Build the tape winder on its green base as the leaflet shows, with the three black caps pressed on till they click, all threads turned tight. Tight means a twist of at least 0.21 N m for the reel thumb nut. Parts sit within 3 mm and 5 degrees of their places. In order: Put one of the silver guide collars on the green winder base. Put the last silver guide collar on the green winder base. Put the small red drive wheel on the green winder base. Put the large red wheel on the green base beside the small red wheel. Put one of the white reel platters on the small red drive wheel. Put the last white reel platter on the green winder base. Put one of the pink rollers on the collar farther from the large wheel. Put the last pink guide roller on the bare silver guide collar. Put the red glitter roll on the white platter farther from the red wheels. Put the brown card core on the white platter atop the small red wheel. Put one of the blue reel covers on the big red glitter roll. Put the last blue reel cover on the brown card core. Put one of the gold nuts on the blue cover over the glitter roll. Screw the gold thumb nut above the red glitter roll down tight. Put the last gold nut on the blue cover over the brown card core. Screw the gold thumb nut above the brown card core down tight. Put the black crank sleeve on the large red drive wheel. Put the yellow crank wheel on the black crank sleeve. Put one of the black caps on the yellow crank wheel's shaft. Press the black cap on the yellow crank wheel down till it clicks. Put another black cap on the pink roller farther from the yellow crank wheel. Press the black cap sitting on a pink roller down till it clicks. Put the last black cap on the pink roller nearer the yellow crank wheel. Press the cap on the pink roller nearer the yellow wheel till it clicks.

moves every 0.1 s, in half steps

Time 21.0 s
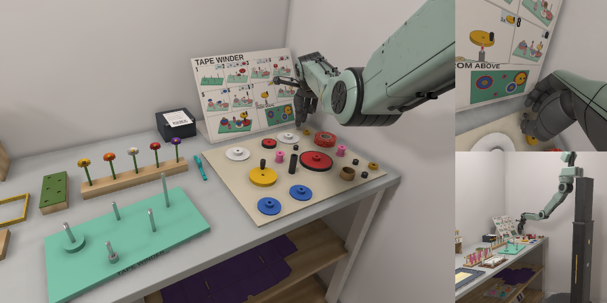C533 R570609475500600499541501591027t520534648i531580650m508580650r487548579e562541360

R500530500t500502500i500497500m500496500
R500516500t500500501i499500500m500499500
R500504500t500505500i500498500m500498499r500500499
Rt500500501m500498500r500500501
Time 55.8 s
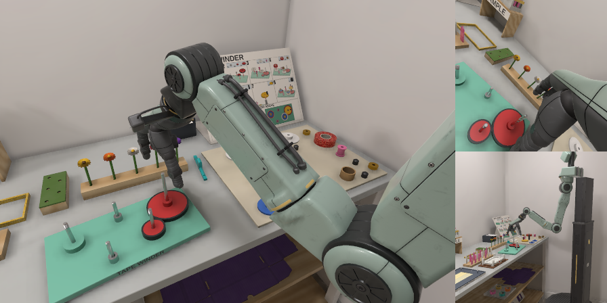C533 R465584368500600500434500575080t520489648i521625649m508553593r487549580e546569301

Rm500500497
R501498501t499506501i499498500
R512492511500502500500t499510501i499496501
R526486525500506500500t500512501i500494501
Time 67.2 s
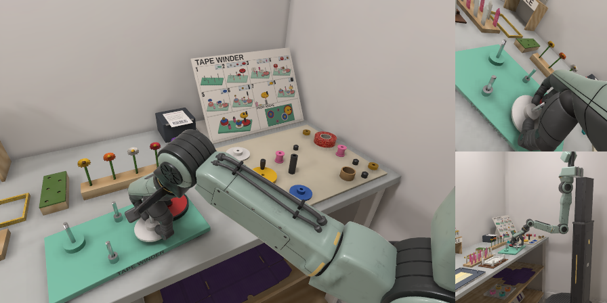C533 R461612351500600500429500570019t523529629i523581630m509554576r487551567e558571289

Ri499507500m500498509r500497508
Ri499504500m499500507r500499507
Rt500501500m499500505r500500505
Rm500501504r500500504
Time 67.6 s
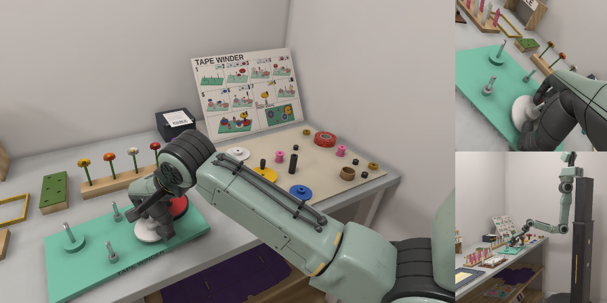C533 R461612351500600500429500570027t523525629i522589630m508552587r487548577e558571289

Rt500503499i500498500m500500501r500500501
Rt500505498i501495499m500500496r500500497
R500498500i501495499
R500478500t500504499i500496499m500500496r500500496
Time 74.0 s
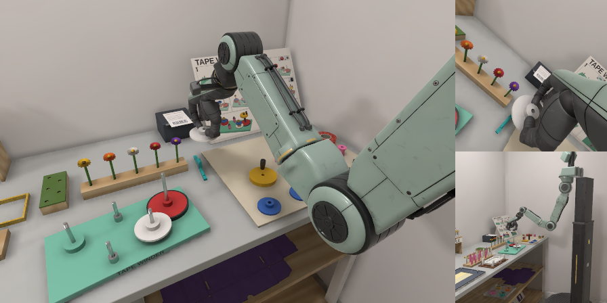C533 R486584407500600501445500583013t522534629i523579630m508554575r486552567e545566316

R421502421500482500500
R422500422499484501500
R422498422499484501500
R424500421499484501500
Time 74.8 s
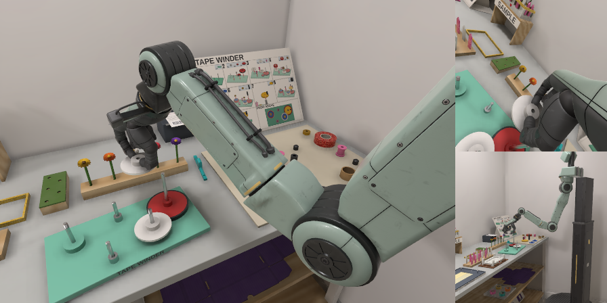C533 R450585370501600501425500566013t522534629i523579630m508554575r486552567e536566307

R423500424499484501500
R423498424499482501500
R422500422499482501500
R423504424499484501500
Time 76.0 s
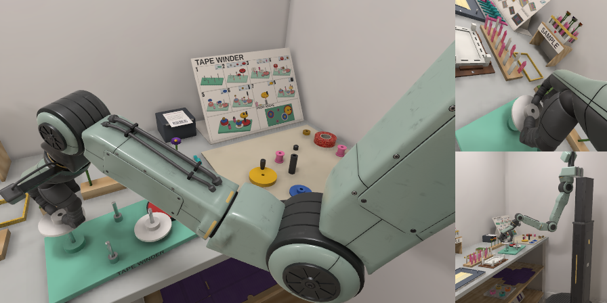C533 R421596341500600500413500549013t522534629i523579630m508554575r486552567e527564301

hold
R500504500
R500506500
R501508499
R501508499
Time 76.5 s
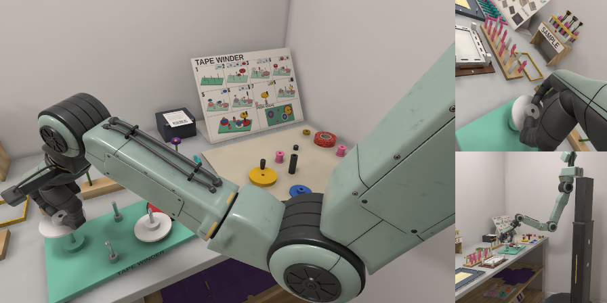C533 R421597341500600500413500549013t522534629i523579630m508554575r486552567e527564300

R500508500
R500508500
R501510501
R501510501
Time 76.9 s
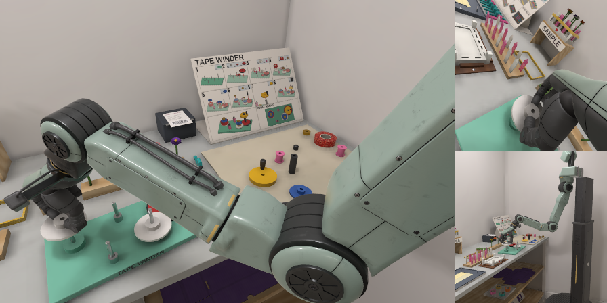C533 R421599341500600500413500549013t522534629i523579630m508554575r486552567e528565300

R500510500
R500508500
R500508500
R500508500
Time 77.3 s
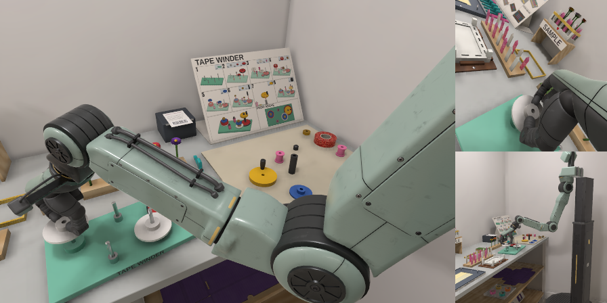C533 R421601341500600500413500549013t522534629i523579630m508554575r486552567e528565300

R500510500
R500508500
hold
hold
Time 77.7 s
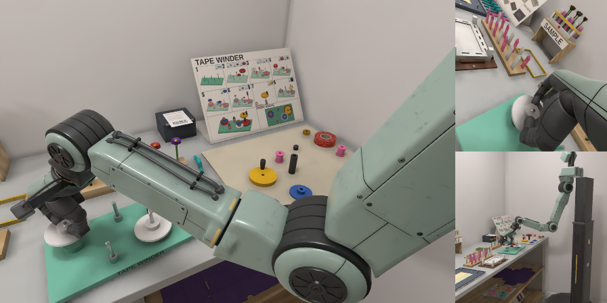C533 R421603341500600500413500549013t522534629i523579630m508554575r486552567e528565300

hold
R500518500
R500538500t501504499i501496499
R501546499t500501500i500499500
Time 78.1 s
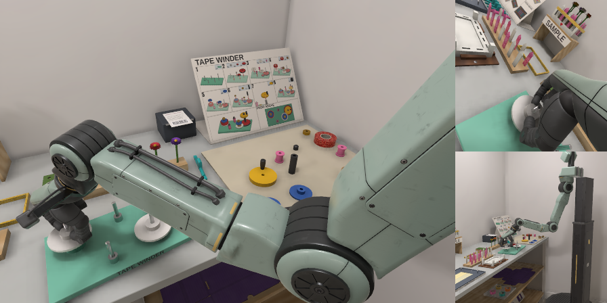C533 R421608341500600500413500549013t522534629i523579630m508554575r486552567e529565300

R500538500t500499500i500501500
R500522500500498500500
Rt500499500
Rt500499500i500501500
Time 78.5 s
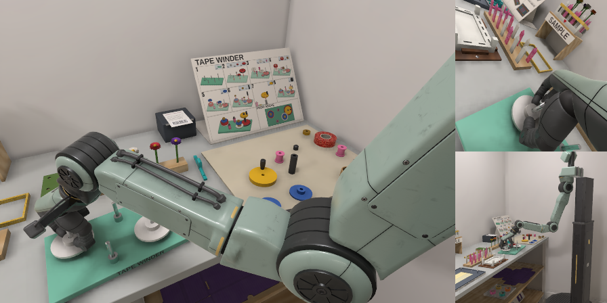C533 R421612341500600500413500549015t522533629i523580630m508554575r486552567e529565300

Rt500496501i500503500
Rt500493500i499507500m500499504r500499503
Rt500495500i499507500m500499507r500499506
Ri499506500m500500507r500499506
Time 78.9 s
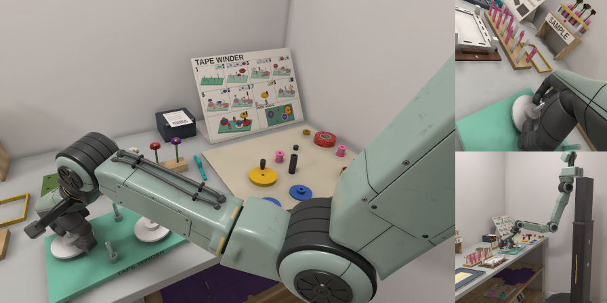C533 R421612341500600500413500549024t522526629i522587630m508553581r486551572e530565300

Rm500500507r500499507
Rm500500507r500499506
Rr500498505
Rt500502499i500499500
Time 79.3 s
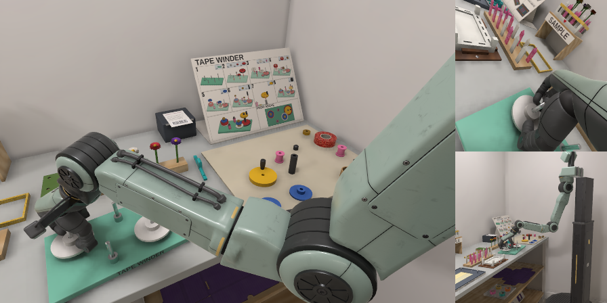C533 R421612341500600500413500549025t522526629i522589630m508553589r486548579e530565300

Rt500504499i500497500m500500498r500500498
Rt501506499i501495499m500500496r500500496
hold
R500496500t500497501i500501501m500500503r500500503
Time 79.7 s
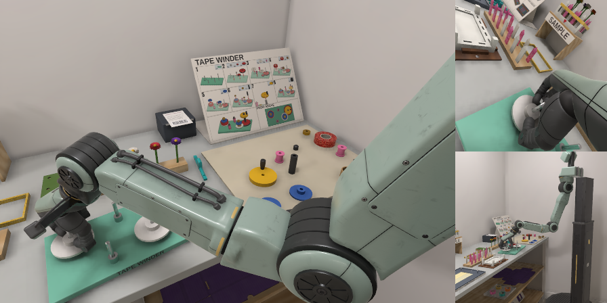C533 R421612341500600500413500549018t523531628i523584629m508553585r486548576e530565300

R500480500
R500462500
R500448500t500498500
R500444500
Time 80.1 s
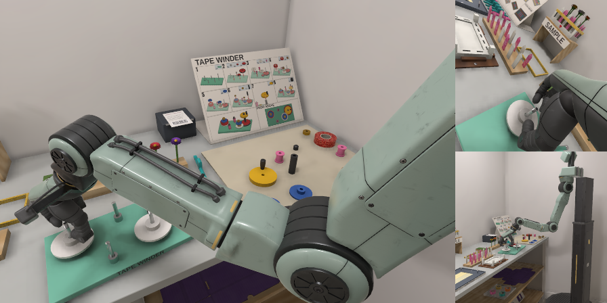C533 R421603341500600500413500549024t522527629i522587630m508553589r486549580e529565300

R500452500
R500466500
R500484500
R500496500
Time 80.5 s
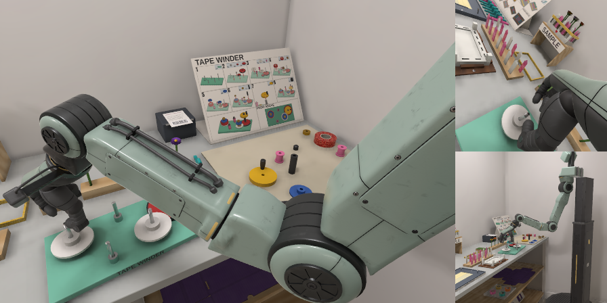C533 R421597341500600500413500549024t522527629i522587630m508553589r486549580e527564301

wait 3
Rt500497505i500505507m500500506
Rt500486516i501518518m498508530
Rt502473519i505534517m498537553
Rt499470512i506530508m498564549
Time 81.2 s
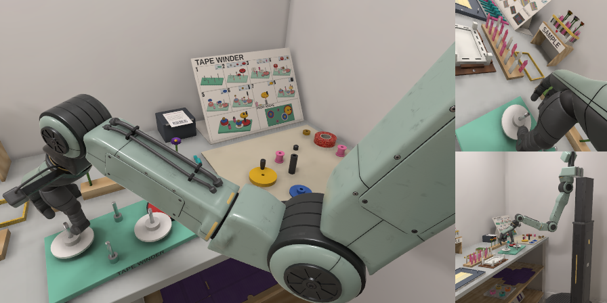C533 R421598341500600500413500549055t523511645i524609649m506562624r486549580e527564301

Rt498477503i506512502m500553526
Rt497489500i504500501m504535506
Ri503502500m503516500
Rt499497499i501503499
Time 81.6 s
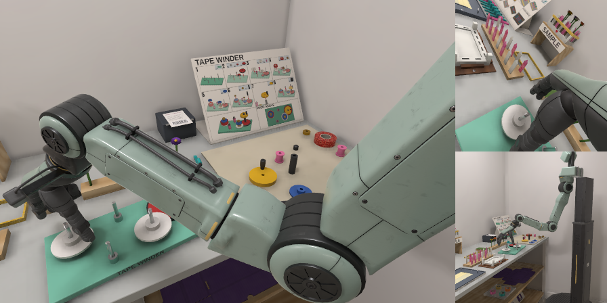C533 R421598341500600500413500549114t520489648i530622650m508622650r486549580e527564301

R501494501t499498499
R503474500
R511458506500502500500t500506501i500498500m500498500
R545466524500506500500t500510501i500495500m500494500
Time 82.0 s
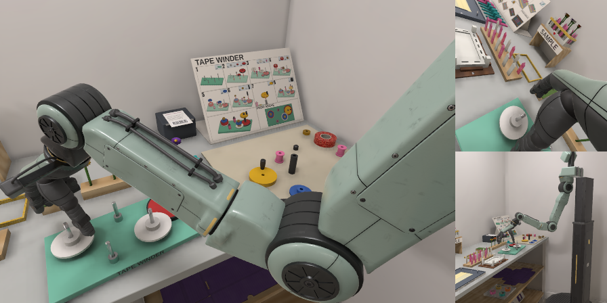C533 R422593342500600500413500549115t519489648i530622650m508625650r486549580e527564301

R580486541500510500500t500512501i500493500m500491500
R597498548499512499500t500511500i501494498m500490500
R599502551499514499500t500510500m500490500
R598506552501512499500t500510500i500495499m500490500
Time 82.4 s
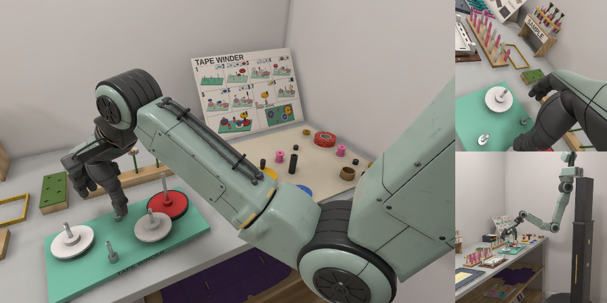C533 R441591351499600500417500556089t520504649i531611650m508613650r486549580e538568300

R596506551501512499500t500510500i500494500m500489500
R599504551500512497500t500511500i500491500m500489500
R599504551499512499500t500511500i500490500m500489500
R599504551500514500500t500510500i500489500m500490500
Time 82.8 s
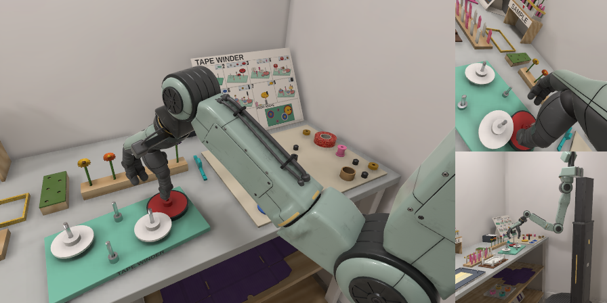C533 R460591361500600500422500563067t520515649i531603650m508600650r486549580e550570297

R598504549501514499500t500508500i500489500m500490500
R598506549500512497500t500501500i500489500m500495500
R596506551500512497500t500501500i500501500m500495500
R596504551501512499500t500498500i500500499m500499500
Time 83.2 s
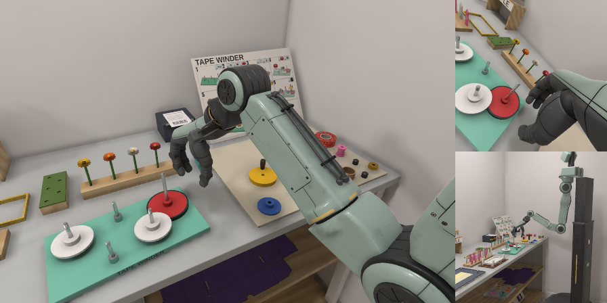C533 R484593374499600500429500571048t520523649i531590650m508589650r486549580e557571294

R596504551501512499500t500503500i500498500m500498500r500500499
R598504552500514497500t500501500i500498500r501500500
R598504549500514497500t500503500i500496500
R596504551501512499500t500503500i500499500m500498500
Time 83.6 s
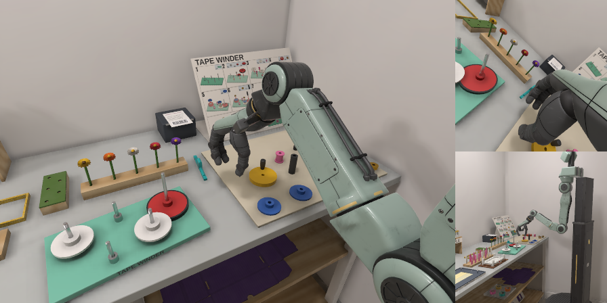C533 R503593383500600500436500576045t520524649i531589650m508587650r487549579e560571292

R598504552501512499500t500507499i500498500m500496499r500500497
R598504552500512497500t500499500i500501500m500499500r499500500
R596504551500512497500t500498500i500499500m500501500
R596504551499512499500
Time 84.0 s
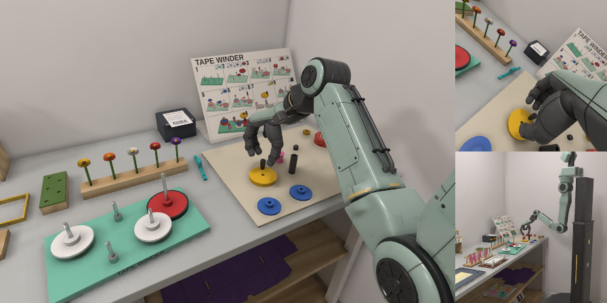C533 R527594396500600500443500582041t520526649i531588650m508586650r486549579e561571296

R596504551500514500500r500500501
R598504549501514499500
R598502549500512497500
R596502551500512497500
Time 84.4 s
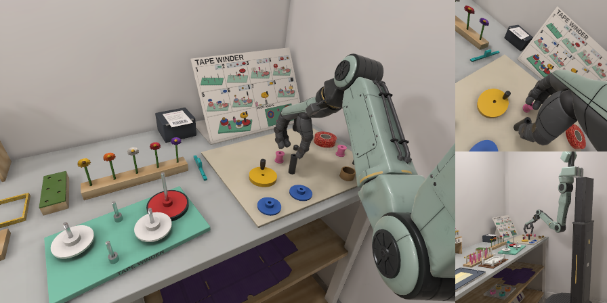C533 R546595405499600500451500587042t520526649i531587650m508586650r486549580e563570303

R595504552501512499500
R596504551501512499500
R596502551500514497500
R596502551500514497500
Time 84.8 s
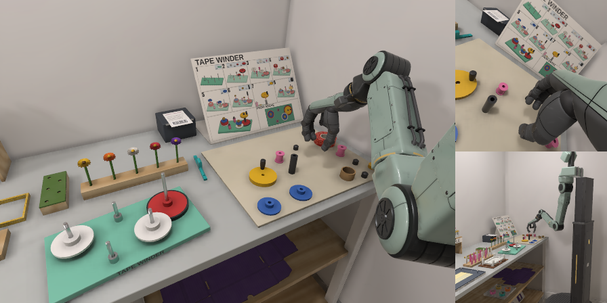C533 R568596416499600500459500591042t520526649i531587650m508586650r486549580e568568314

R596504551501512499500
R591504547501512499500
R583504541501510499500
R555514528501508499500
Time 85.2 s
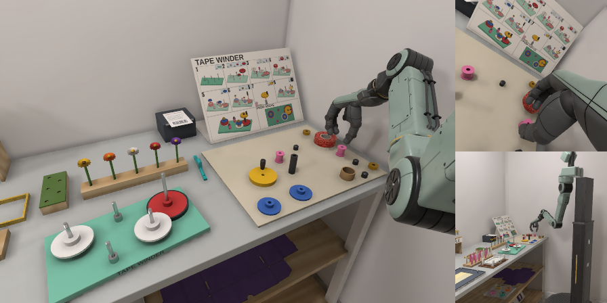C533 R590597428499600500468500595042t520526649i531587650m508586650r486549580e576564324

R529520514
R510514505
hold
R497500500
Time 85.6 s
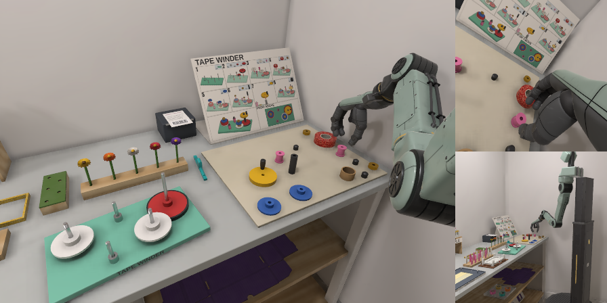C533 R594600430500600500470500595042t520526649i531587650m508586650r486549580e577563325

hold
hold
R500502500
R500516500t500501500
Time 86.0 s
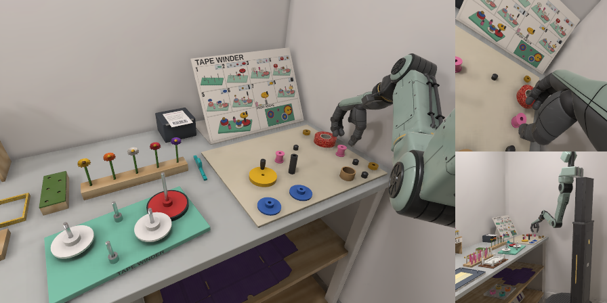C533 R594600430500600500470500595042t520526649i531587650m508586650r486549580e577563325

R500532500t500505500i500498500m500498500r500500499
R499540499t500501500i500499500m500499500r501500500
R499542499t500501500m500499500r501500500
R500536500t500505499i500497500m500497499r500500498
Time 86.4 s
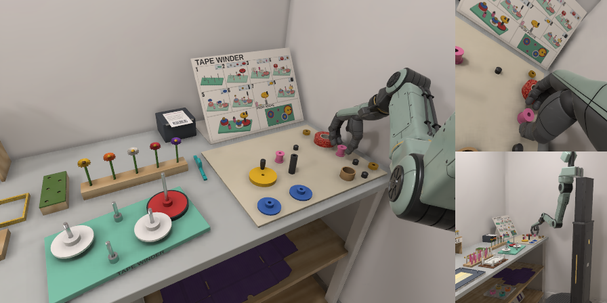C533 R594608430500600500470500595039t520528649i531586650m508585650r487549580e577564324

R500528500t500502500i500498500m500497500r499500500
R500516500t500503500i500496500m500496500
Rt500502501i500496501m500496501r500500501
Rt500503500i500496500m500496500
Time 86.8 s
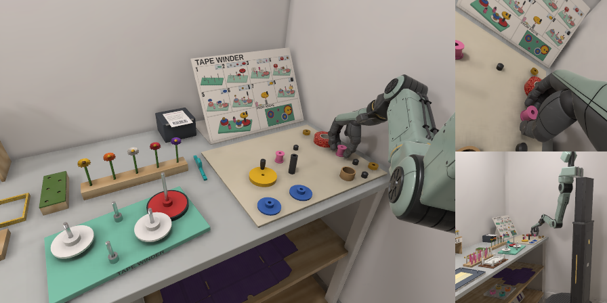C533 R594612430500600500470500595029t520532649i531581650m508580650r486549579e577564323

Rt500504500i500495500m500495500
Rt500504500i500494500m500495500
Rt500504500i500495500m500495500
Rt499504500i500494500m500495500
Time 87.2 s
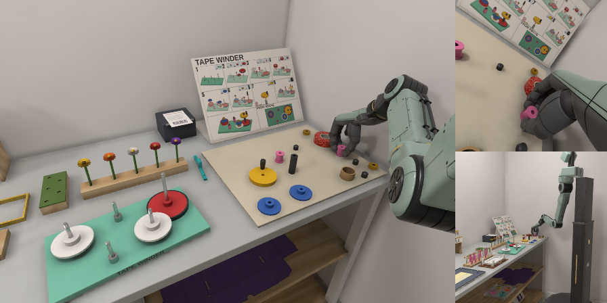C533 R594612430500600500470500595018t520537649i531574650m508574650r487549579e576564323

Rt499504500i500494500m500495500
Rt500504500i500494500m500495500
Rt500501500i500498500m500499500
Rt500506498i499498498m500498498r500500499
